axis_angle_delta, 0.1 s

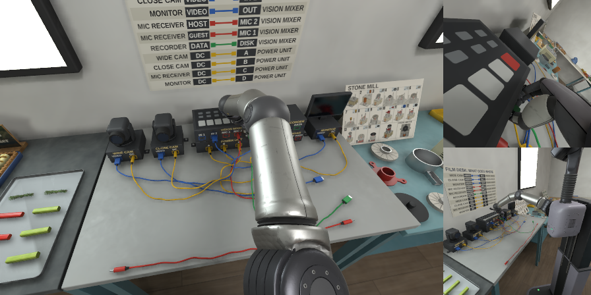R 425 -614 94, 10 -10 -99, -67 -74 1, 13, tips 9 28 104, 19 53 106, 5 54 105, -8 36 46. Base. Head -49 45. Camera 100 -63 642, 47 -53 -71, -75 -66 0

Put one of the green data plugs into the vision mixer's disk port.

position: -0.5 0.1 0.2; rotation: 0.88 0.47 -0.01 0.1; gripper: 1.5; thumb: 0.0 -0.2 0.0; index: 0.0 0.2 0.0; middle: 0.1 0.2 0.0; ring: 0.0 0.0 0.0
base: 0.0 0.0 0.0
